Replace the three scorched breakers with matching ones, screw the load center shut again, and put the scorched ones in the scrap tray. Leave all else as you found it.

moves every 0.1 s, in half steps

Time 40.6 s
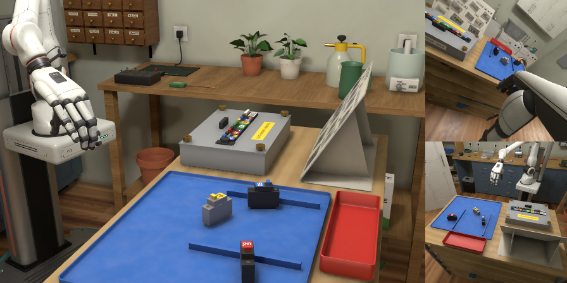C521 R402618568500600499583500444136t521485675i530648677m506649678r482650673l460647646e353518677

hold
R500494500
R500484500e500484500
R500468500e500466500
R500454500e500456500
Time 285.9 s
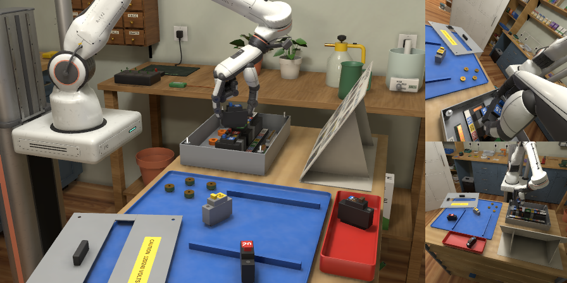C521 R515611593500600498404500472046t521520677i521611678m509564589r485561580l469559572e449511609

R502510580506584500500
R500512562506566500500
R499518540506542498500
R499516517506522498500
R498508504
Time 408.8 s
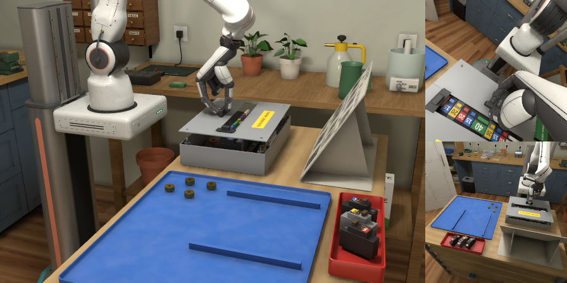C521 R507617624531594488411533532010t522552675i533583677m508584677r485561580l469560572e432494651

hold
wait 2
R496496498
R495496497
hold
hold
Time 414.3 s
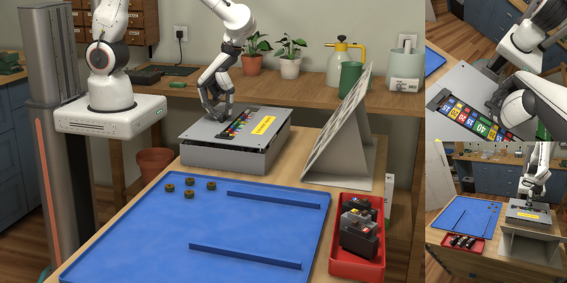C521 R507622624530595487411532533010t521552675i532583677m507583676r485561580l469560572e436495650

hold
R497498503
R495500504
R493500504t504538482i498481492
R493500501
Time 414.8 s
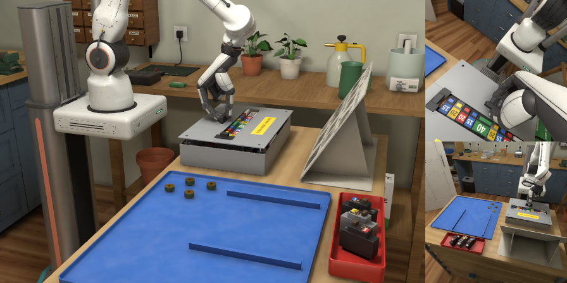C521 R507622624530594486412533533009t521552675i532582677m507583676r485561580l469560572e436495650

R492500496
R495500494
R498502494
R500502494
R503502495
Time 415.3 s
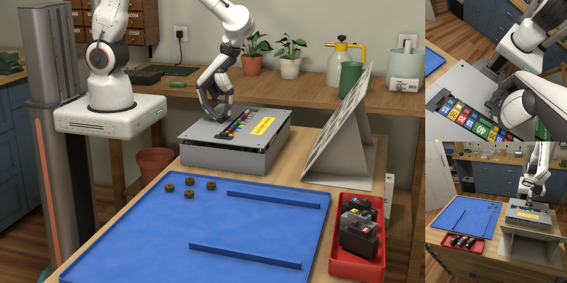C521 R507622624530595487412533534009t521552675i533582676m507583676r485561580l469560572e435495650

R506504498
R506504500
R503504503
R501506504
R495502504
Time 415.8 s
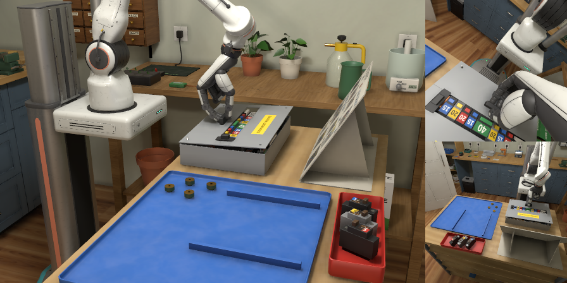C521 R507623623530594487412533533009t522552675i533582676m507583676r485561580l469560572e436495650

R495502504
R496504501
R500504497
hold
R499498498
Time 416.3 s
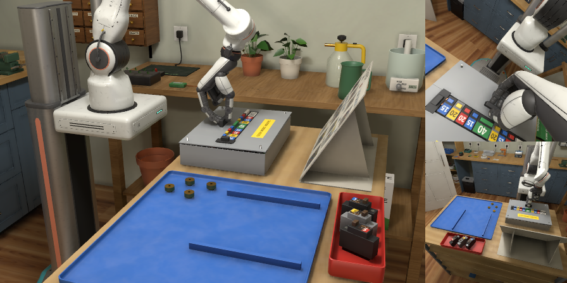C521 R507625624530595487411532533010t521552675i533582676m508583676r485561580l469560572e437496650

hold
hold
hold
R497498500
R497502500
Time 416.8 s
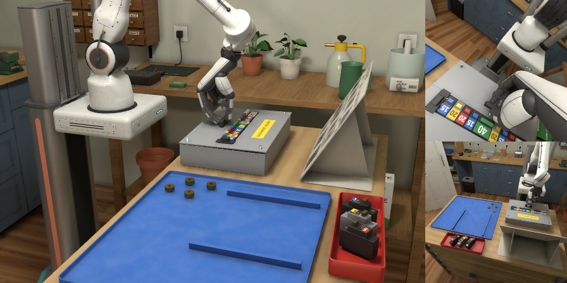C521 R507626624530595487411533533009t521552675i533582676m507583676r485561580l469560572e437496649

R497506500
R497504500
R497500500
hold
hold
R499502498500500500500t501520493i498490497m500491496
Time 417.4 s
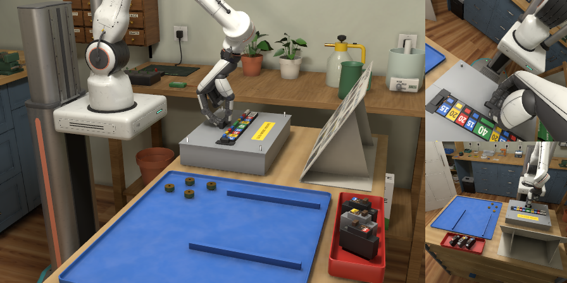C521 R507627624530595487411532533009t521552675i533582676m508583676r485561580l469560572e438496649

R499498498t500501500i500500501m500499500
R499496498t500499500i500501500m500501500
R499494498t500499500i500502500m500502500
R499488498t500499499i500502499m500502499
R499482498t500498500i500502500m500502500
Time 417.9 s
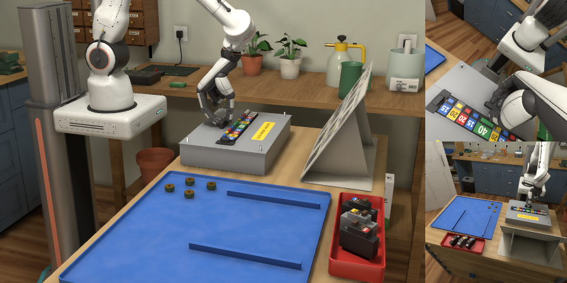C521 R507625623530595487411532533015t521549675i533585677m508585676r485561580l469560572e438496649

R498470501t500498500m500502500
R498464501i500501500m500501500
R498474501500502500500t500497500i500501500m500500501r500500504l501497503
Ri501501501m501501501r500499506l500498504
Rt501497501i501502501m501502501r501495507l500497508
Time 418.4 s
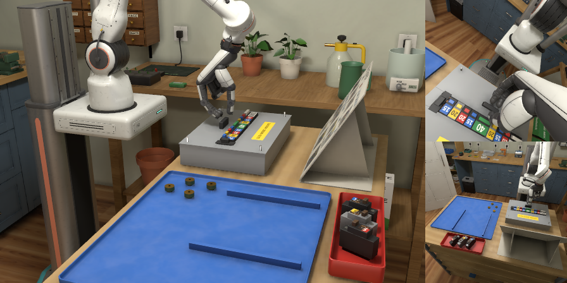C521 R507620624530595486412533534021t521545676i533587677m508587677r485560584l469557576e434495650

Rr501497508l500500505
R497498497500498500500t501496501i500505501m500505501r500501505l500500503
R495484491500494500500t500492500i500509500m500509500r500501505l501500502
R492474481501488502500m500508500l501500502
R484478456502470506500i500505500r500499502l501500502
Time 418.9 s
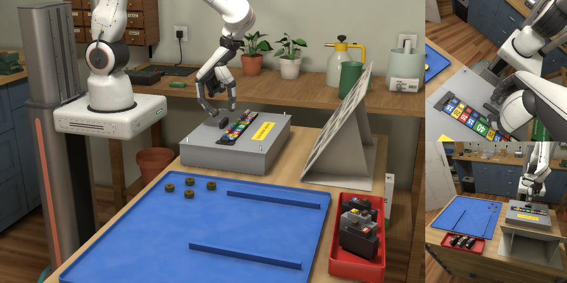C521 R506616621530595490409532527038t521537676i534596678m509597677r486558592l469557582e433494650

R476490428502450509500r500499502l500500502
R470498408502436512500
R468500399500432513500l501499502
R466500398496430514500
R466500398493428514500
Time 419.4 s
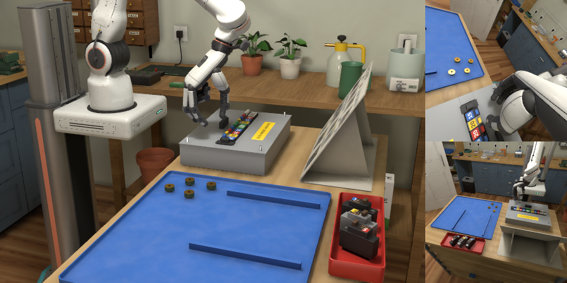C521 R498616596521598507408522468040t521536676i534597678m509597678r486557594l470556584e433495647

R468500399492428512500
R467500402489428512500
R467498402488428510500
R467498405486428509500
R467498405485428507500
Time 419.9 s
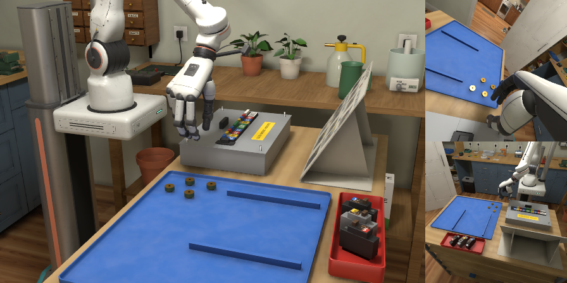C521 R488616569505599509448511415040t521536676i534597678m509597678r486557594l470556584e428494646

R467502408484430506500
R469518419484440503500
R476536437486452502500
R485558463490470501500
R493570488
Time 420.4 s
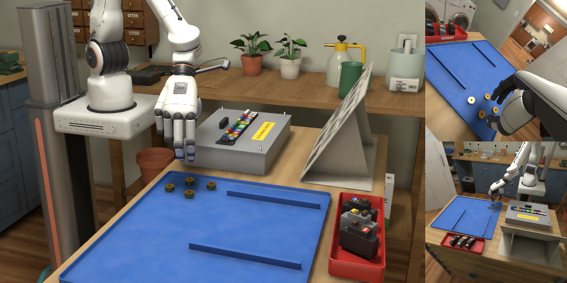C521 R482623552500600502489502401040t521536676i534597678m509597678r486557594l470556584e425494642

R497564500494498500500
R498544501
R500522503
R500506503
R498502501
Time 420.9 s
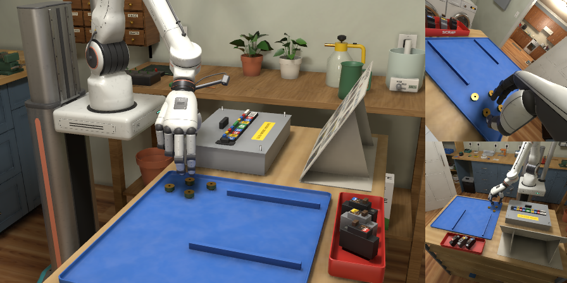C521 R482634552500600500490500401040t521536676i534597678m509597678r486557594l470556584e430496637

hold
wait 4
R500498503
hold
hold
R500500500
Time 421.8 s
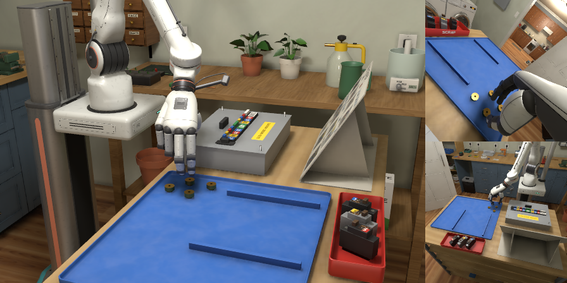C521 R482634552500600500490500401040t521536676i534597678m509597678r486557594l470556584e430496637

hold
R498502501
R500518503
R501536504t500502500i500497500m500498500
R503542503t501504500m500499500r500500499
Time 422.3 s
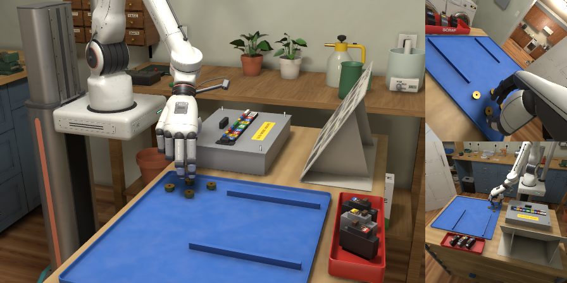C521 R483638552500600500490500401039t521536676i534596678m509597678r486557594l470556584e432497635

R500540503t501516497i499492498m500493498r500501497l500500498
R500532503t500501500i500498500m500499500r499500500l500500501
R500522503t501511497i499494498m500494498r500500498l500500498
R500510500t499493502i501503501m500502502r500500502l500500501
Rt500493502i501505501m500501501r500500501
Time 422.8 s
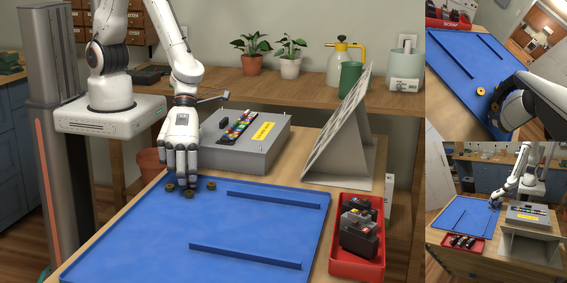C521 R483645552500600500490500401023t522547675i533589677m509592676r486557592l470556583e436499631

Rt499490503i501506502
Rt500489503i501506502
Rt500494502i500501501m500498501
R497506505t501500500m500498500
R497504505t501507498i499496499m500495498r500501497l501500497
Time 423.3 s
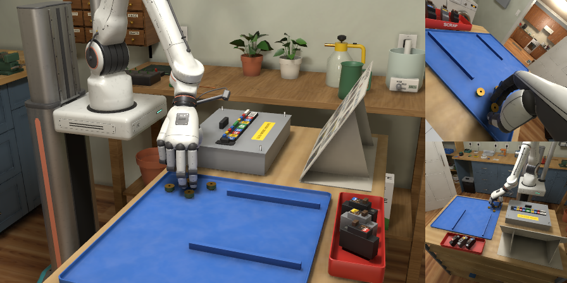C521 R483645552501600500490500401028t521543676i534593678m509592678r486557594l469556584e436499631

R498502504t501514496i499492498m500494497r500500496l501501496
Rt501513497m500494498r500500496
Rr500500496l501501496
Rr500500496
Rt500508498m500494498r500501496l501501497
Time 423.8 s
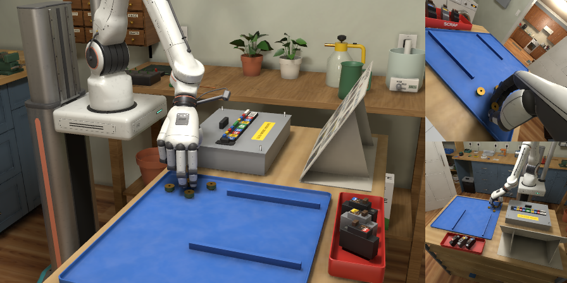C521 R483645553500600500490500401018t522550675i533588677m509589677r486557587l470557578e436499631

Ri500496499r500501496l500501497
R498498501r500501496l500501497
R498482501
R498462501t500509497r499501496l500501497
R498438501
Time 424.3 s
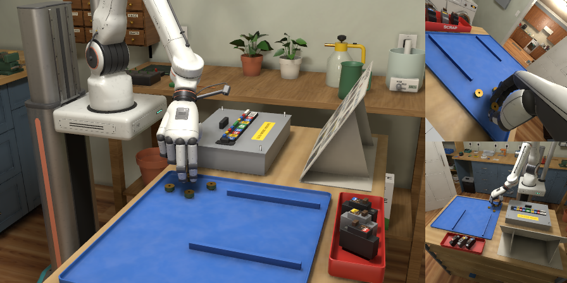C521 R483640553500600500490500401017t522550675i534587677m509589677r486558581l469559574e434498634

R497424500
R499416498m500494498r500502499
R500416503
R498426523503504500500
R495440546503510500500
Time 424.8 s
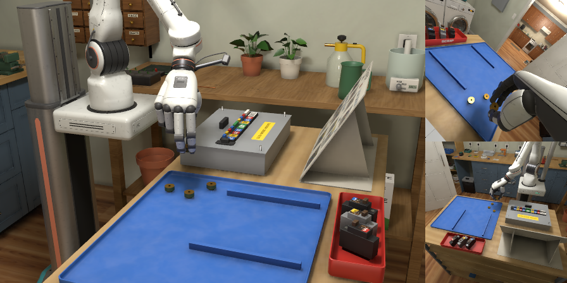C521 R483620554500600500488500401017t522550675i534588677m509589677r486560580l469559573e422493646

R494466573500518500500
R493488595500522500500
R492500603501524502500
R491502601504524502500
R490508594504522502500
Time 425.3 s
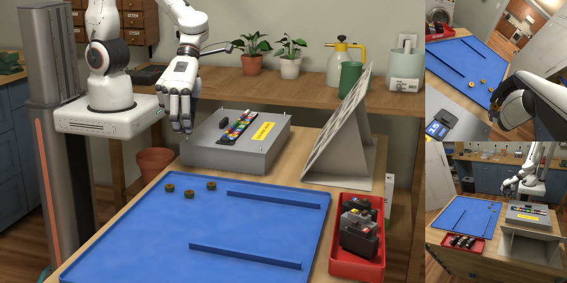C521 R481616578501600498469499405017t522550675i534587677m509589677r486560580l469559573e414491655

R490516584504520502500
R494526555504514502500
R498532523
R500522506
R498508501
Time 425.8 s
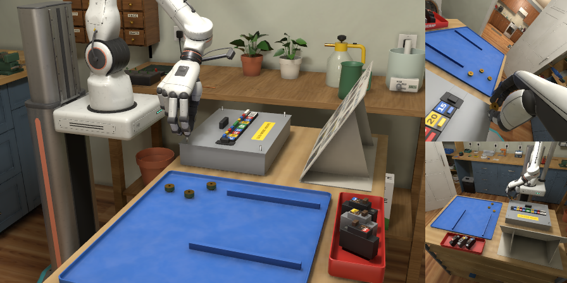C521 R480622591500600499459499409017t522550675i534587677m509589677r486560580l469559573e415492655

hold
R500500500502500499500
hold
hold
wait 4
R504502502
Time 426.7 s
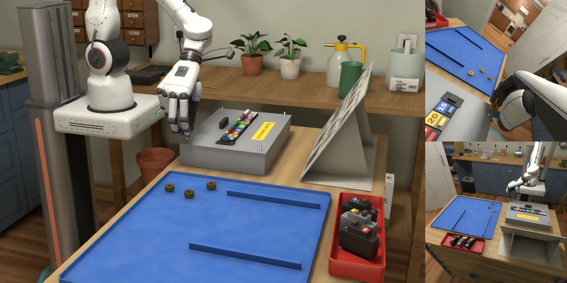C521 R480622591500600500459500409017t522550675i534587677m509589677r486560580l469559573e415492655

R507506502
R504506502
R499506498
R495504497
R493504498
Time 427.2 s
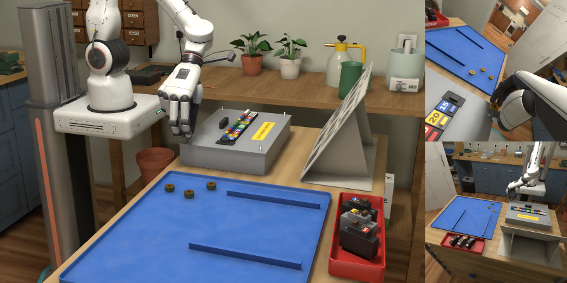C521 R480624591500600500459500409017t522550675i534587677m509589677r486560580l469559573e417492654

R494504500
R496504498
R499506498
hold
R498506501
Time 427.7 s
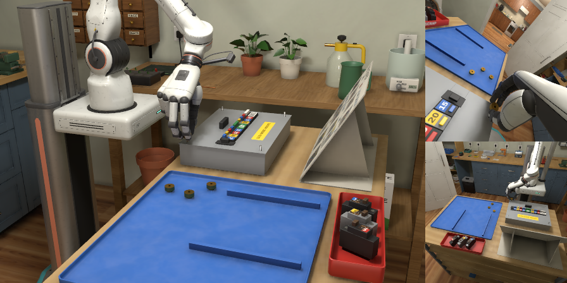C521 R480625591501600500459501409017t522550675i534587677m509589677r486560580l469559573e418492654

hold
hold
hold
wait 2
R497500497
hold
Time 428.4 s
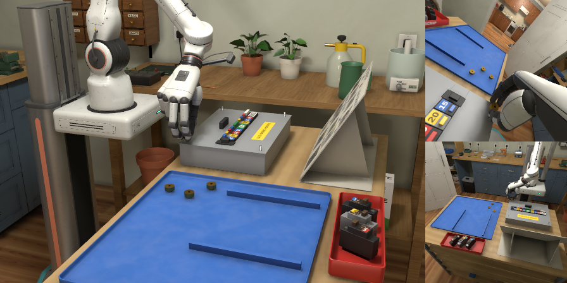C521 R480625591501600500459500409017t522549675i534587677m509588677r486560580l469559573e418492654

Rt501510498i499498500m500494498r499501499
hold
hold
R499504498t501511497
R499508498
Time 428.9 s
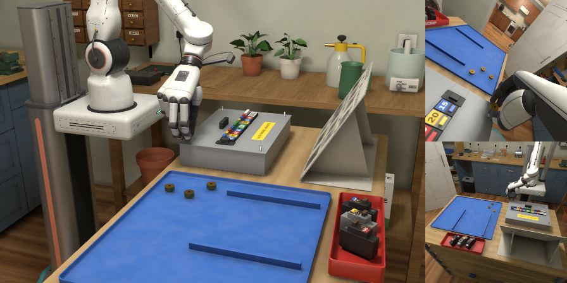C521 R480625591501600500459501409017t523549676i533587677m509588677r485561580l469559573e418492654

R499508498
R497508500
hold
R499504498t500511497
hold
hold
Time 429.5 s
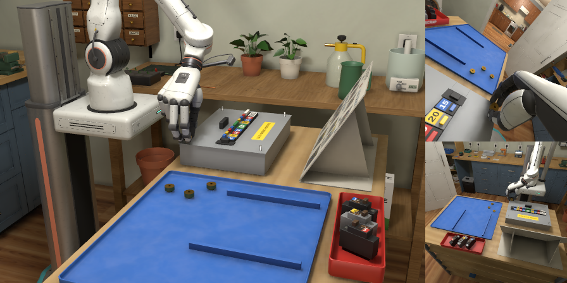C521 R480627591501600500459500409017t523549676i533587677m509588677r485561580l469559573e419492653

R499502498500506500500
R499502498498516501500
R500502497498546501500t499510497i500499500
R500502497500578500500m500496498
R500502497501596502500t500509497
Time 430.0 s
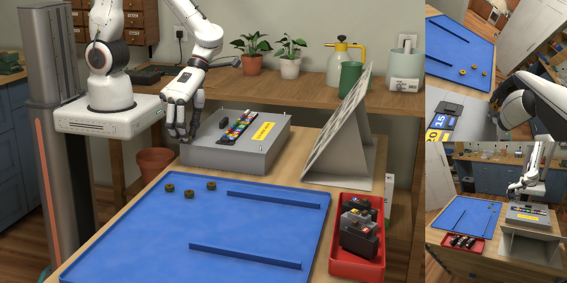C521 R480627591501600499432500427017t522549676i533587678m509588677r485561580l469559573e428493650

R500502497501606502500
R499502496501608502500
R499502496501606502500t501510497i500498499m499494498
R499502496502608499500
R499502498502608499500
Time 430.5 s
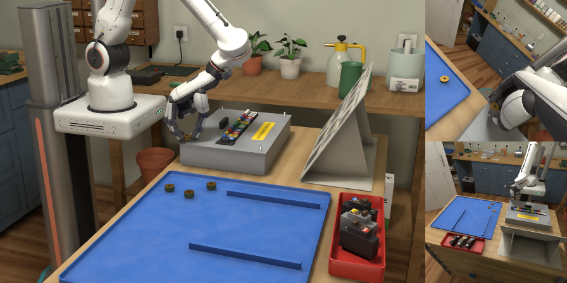C521 R481627590500600499402500518017t522550675i534588677m508588676r485561580l469559573e445501635

R497500497502606499500
R499500498502606499500
R497500500502606499500
R497500500502598499500t500506499m500496499
R497500503500562497500t500502500i500499500m500499500
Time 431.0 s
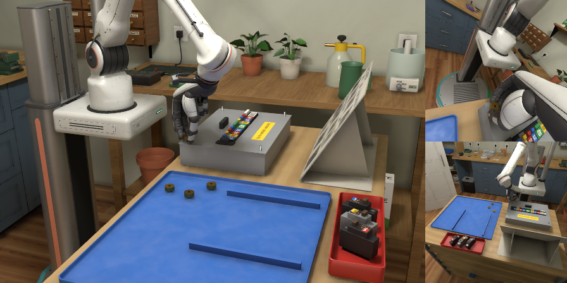C521 R480627589498600500460500592016t523550675i534588677m508587676r485561580l469559573e442504623

R495500504500524497500t500499500i500501500m500501500
R497500505i500502500m500502500
Rt500499499i500503500m500503500
Ri500502500m500502500
Ri499500500m500499500
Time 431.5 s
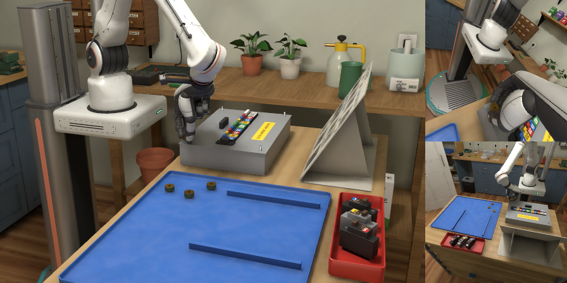C521 R480627590500600500470500595022t522546675i534590677m508589677r485561580l469559573e440503623

Ri500499500m500499500
Rt500502500
Rr501500500l499500500
hold
hold
R500498503t500502499
Rt500503499r499500500l501500500
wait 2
R497500503
R495500504500492500500
R495498504500456500500t499504499
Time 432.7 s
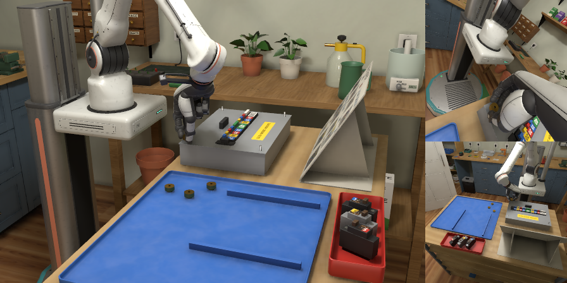C521 R480627590500600500469500595021t522547675i534590677m508589677r486561580l468559573e440503624

R498498504500418500500
R500500503500398500500
R500500503501394502500t499505499
R498498504500394503500
R497498503498394501500
